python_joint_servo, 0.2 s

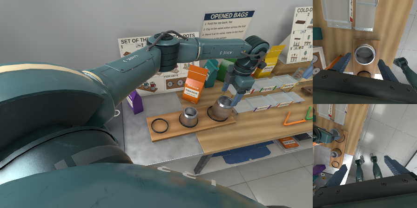R joints 120 17 -98 77 -62 98 -121, 477 -54 376, 0 0 -100, 0 -100 0, 110. L joints 84 17 -88 52 -94 86 -5, 610 141 129, 2 -1 -100, -65 -76 -1, 81. Torso joints 390. Base. Head 45 47. Camera 86 56 537, 48 48 -73, 71 -71 0
right.servo_j([2.102, 0.296, -1.717, 1.339, -1.080, 1.703, -2.103])
right.gripper.move(0.110)
left.servo_j([1.474, 0.292, -1.543, 0.908, -1.648, 1.498, -0.091])
left.gripper.move(0.081)
torso.move(0.390)
base.move(0.000, 0.000, 0.000)
head.move(0.786, 0.819)

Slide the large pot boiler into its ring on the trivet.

right.servo_j([2.102, 0.296, -1.717, 1.338, -1.080, 1.703, -2.104])
left.servo_j([1.452, 0.292, -1.550, 0.906, -1.658, 1.474, -0.092])
